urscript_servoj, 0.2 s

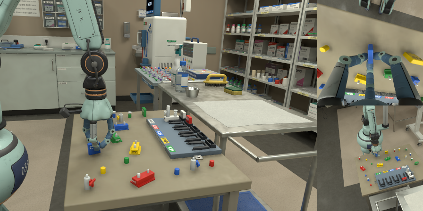R joints 1 17 142 2 14 -76, 288 -6 29, 1 1 -100, 29 96 1, 9, tips 0 -12 145, 12 8 145, -10 5 145. Torso joints 291. Base. Camera 262 -757 374, 26 92 -28, 96 -26 4
servoj([0.0233, 0.2950, 2.4811, 0.0339, 0.2396, -1.3309])
rq_move(238)
set_thumb([0.000, -0.012, 0.145])
set_index([0.012, 0.008, 0.145])
set_middle([-0.010, 0.005, 0.145])
set_torso([0.291])
set_base([0.000, 0.000, 0.0000])

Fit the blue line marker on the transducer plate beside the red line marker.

rq_move(255)
set_thumb([0.000, -0.005, 0.142])
set_index([0.004, 0.002, 0.140])
set_middle([-0.002, 0.001, 0.140])
set_base([0.000, 0.000, -0.0001])
